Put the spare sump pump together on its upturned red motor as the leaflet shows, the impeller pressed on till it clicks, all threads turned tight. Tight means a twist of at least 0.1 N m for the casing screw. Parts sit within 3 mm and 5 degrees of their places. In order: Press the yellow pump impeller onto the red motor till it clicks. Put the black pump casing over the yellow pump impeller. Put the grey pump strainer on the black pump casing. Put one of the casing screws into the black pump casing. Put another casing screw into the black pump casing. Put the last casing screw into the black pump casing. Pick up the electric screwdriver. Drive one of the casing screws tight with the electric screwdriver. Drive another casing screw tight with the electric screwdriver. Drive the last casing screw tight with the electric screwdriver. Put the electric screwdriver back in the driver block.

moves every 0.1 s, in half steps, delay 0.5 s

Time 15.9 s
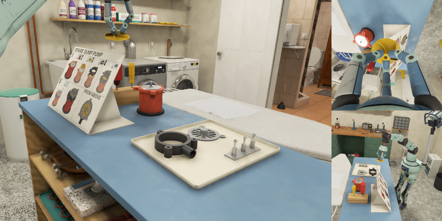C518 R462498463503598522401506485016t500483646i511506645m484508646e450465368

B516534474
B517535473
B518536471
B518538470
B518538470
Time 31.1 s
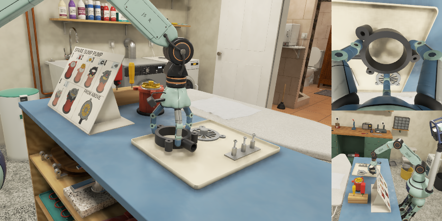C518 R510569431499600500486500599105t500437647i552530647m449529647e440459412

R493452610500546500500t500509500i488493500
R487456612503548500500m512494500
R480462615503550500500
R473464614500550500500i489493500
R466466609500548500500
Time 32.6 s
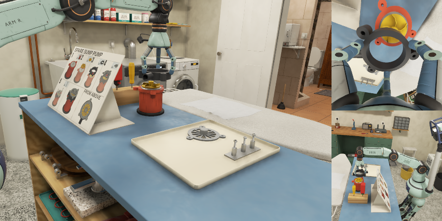C518 R491537513500600500588500547105t500437647i553530647m450529647e431482450

hold
R500500500
Rt500508501i489493501m511494500
hold
hold
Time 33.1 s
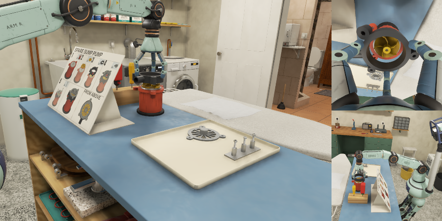C518 R487542517500600500591500541105t500437647i553530647m450529647e428484453

R500506500500504500500t500510501i488492500m512493500
R503516500498508499500t500512500i485491499m515492499
R503520500498506499500t500513500i484490499m516491499
R502522501498504499500
R500518500t500512500i485491500m515491499
R500516500t500511500i487492500m513492499
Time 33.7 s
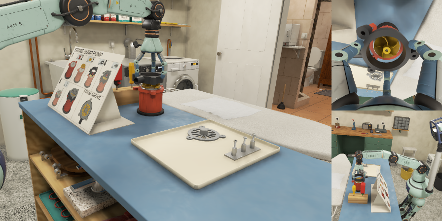C518 R487542517500600500591500541106t500437647i553530647m450529647e428484453

R500510500t500510500i488493500m512493500
R500508500t501509501i489494500m511494500
R500504500t501508501i490494500m510494500
Ri491494500m509494500
hold
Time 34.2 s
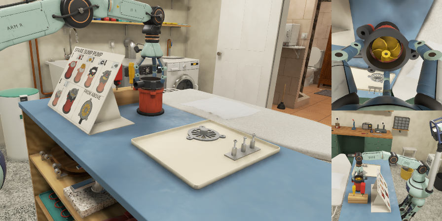C518 R488548518501600499593500537105t500437647i553530647m450529647e428485454

Ri490494500
R500502500t500506500i492495500m507496500
Rt500502500i497498500m503498500
Rt500499500i501501500m499501500
Rt500497500i503502500m497502500
Rt500495500i505502500m496502500
Rt500489500i511506500m487507500
Rt500492500i508505500m489506500
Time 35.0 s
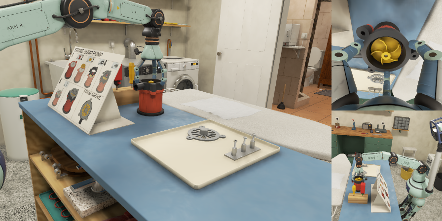C518 R488550517501600499593500537108t500435647i554531647m448530647e428485454

hold
hold
Rt500501500
hold
hold
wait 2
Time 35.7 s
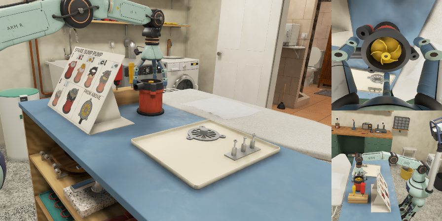C518 R488550518501600499593500537131t500426647i563536647m437537647e428485454

R500478500t500512500i490494500m510494500
R502456497500502500500
R512444484501504498500i490494500m510494500
R525444466500508500500t500505500i490495500m510494500
R545464439502512501500t500504500i490494500m510494500
R565494416502514501500t500504500i490494500m510494500
R573518405499518502500t500506500i490494500m510494500
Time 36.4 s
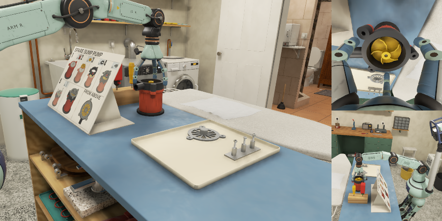C518 R488546518501600499593500537120t500432647i559534647m441534647e429485454

R573540405499520502500t500508500i490494500m510494500
R571556408500520500500t500509500i490494500m510494500
R567564413500520500500t500509500i489494500m511494500
R565570416498520499500t500510500i489494500m511494500
R559572424498518499500t500512500i494497500m509495500
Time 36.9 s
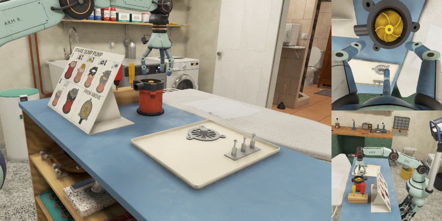C518 R501539499500600500597500525089t500443647i543525647m457525647e434478444

R550568435500514500500t500512500i495497500m505497500
R541560448500510500500t500512500i497498500m503498500
R531550461500508500500t500502499i495497499m504497499
R523538472501506498500t500505498i490494497m510495497
R512520484t500503499i497498499m503499499
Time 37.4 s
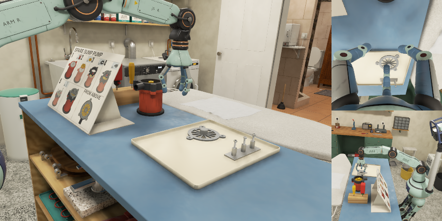C518 R519557476500600500600500506056t500457647i528516647m472516647e444483433

Rt500509498i493496497m507496497
R499500502498500499500t500502501i505503501m495503501
Rt500501501
R500500500m494503502
hold
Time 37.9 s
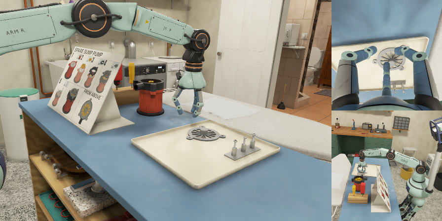C518 R527569466499600501600501500037t500468646i520512645m480512645e450491429

B500495500
B500487500
B501479500
B501474500
B501473500
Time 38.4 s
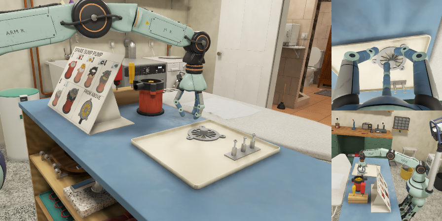C518 R527569466500600500600500500041t500471646i525514646m476514646e450491429

B501477500
B500484500
B500492500
R498498503
hold
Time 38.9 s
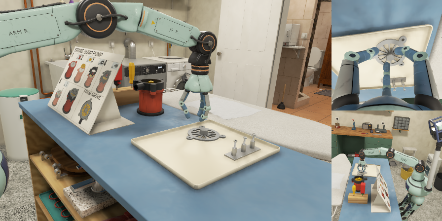C518 R534569459500600500600500500042t500471646i525514646m475514646e457491421

hold
hold
hold
R500508500
R502516501
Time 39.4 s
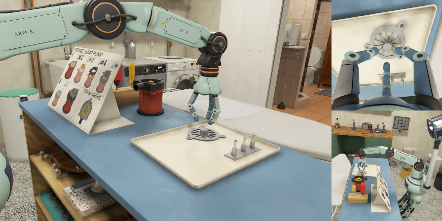C518 R538568455500600500600500500042t500471646i525514646m475514646e460491418

R502520501
R501516498
hold
R500504500
hold
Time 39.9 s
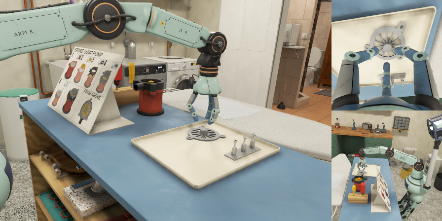C518 R538570455500600500600500500042t500471646i525514646m475514646e461492418

hold
hold
R500510500
R499522502
R500528503
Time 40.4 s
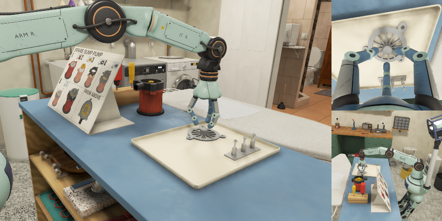C518 R538573455500600500600500500042t500471646i525514646m475514646e461493418

R500526503
R500522500
R500516500
hold
hold
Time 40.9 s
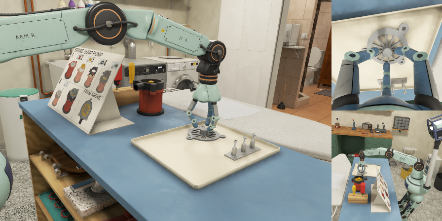C518 R538576455500600500600500500042t500471646i525514646m475514646e461495418

hold
Rt500511500i491495500m509495500
Rt500503499i497498499m504498499
Rt500507498i492495497m509495497
Rt500510496i487492494m514492494
Ri487493495
Rt500497502i503502502m497502502
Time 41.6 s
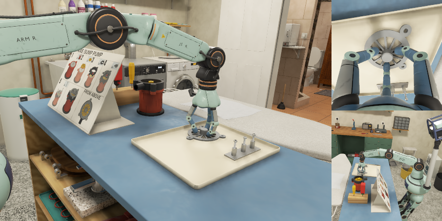C518 R538580455500600500600500500039t500473647i524514646m476514646e462497418

Rt500499500i499500500m502500500
Rt500504498i493497497m507496497
Rt500508496i489494495m511494494
hold
Rt500508497i489494496m511494495
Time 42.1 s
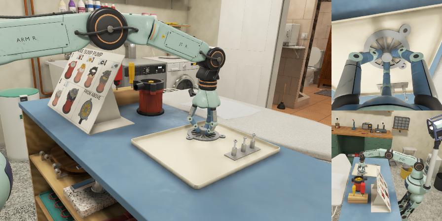C518 R538580455500600500600500500023t500480645i518510644m484509645e462497418

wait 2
R500480500500494500500
R499458502500486500500
R498440503500474500500
R492434507500458500500
R488428513500446500500
R482426521500438500500
R476430529500432500500
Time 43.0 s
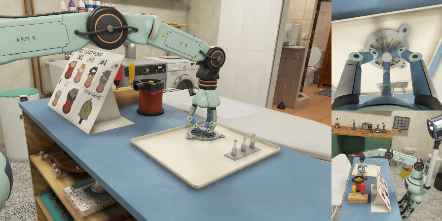C518 R538575455500600500600500505023t500480645i517509645m484509645e461495418

R471440533500430500500
R467448538500428500500
R466454542500428500500
R465460544498428499500
R463466543498430499500
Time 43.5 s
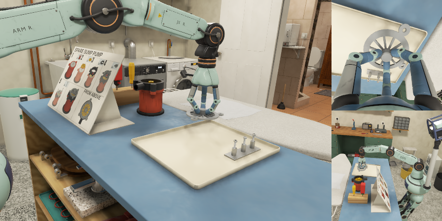C518 R535558459501600501588499548023t500480645i517509645m484509645e457484420

R461470546500428500500
R463472547500428500500
R464476545500430500500
R462478544500430500500
R460480547500430500500
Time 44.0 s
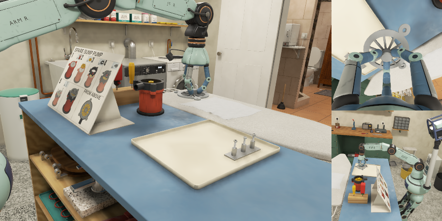C518 R526545470501600501538499593023t500480645i517509645m484509645e451477424

R460482547501430498500
R460484547501430498500i489494494m510495495
R457482551500428497500
R459486552498428499500
R458488553498430499500
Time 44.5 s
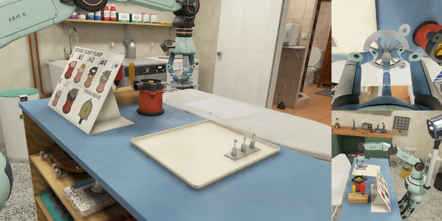C518 R514538485501600501464499593023t500480645i517509645m484509645e445474430

R454490555501430498500
R451490559501430498500
R451494559500434497500
R453502557500438497500
R457512551501446498500
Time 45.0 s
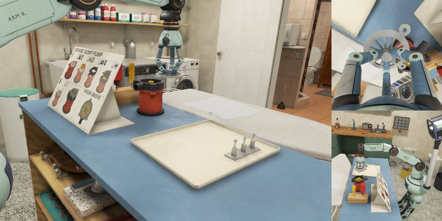C518 R504534497501600502417500556023t500480645i517509645m484509645e440476437

R466522542501456498500
R481528526500470500500
R492530511500480500500
R498520503500490500500
hold
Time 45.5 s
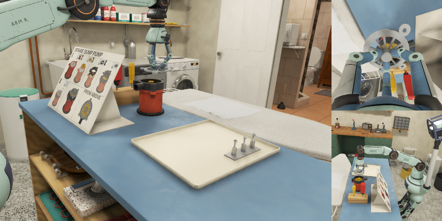C518 R490533514502600503400502492023t500480645i517509645m484509645e434481445

hold
R502500501500500500500
hold
R500500500
hold
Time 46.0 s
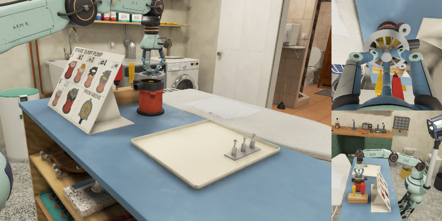C518 R487539518502600503403503475023t500480645i517509645m484509645e433483447

hold
R498510499499500502500
R496520499498502503500
R497526500496502502500
R497522500
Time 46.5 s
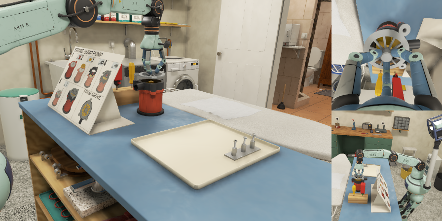C518 R487539518502600503403503475023t500480645i517509645m484509645e433484447

R498518499499500502500
R500512500
hold
R500502500
hold
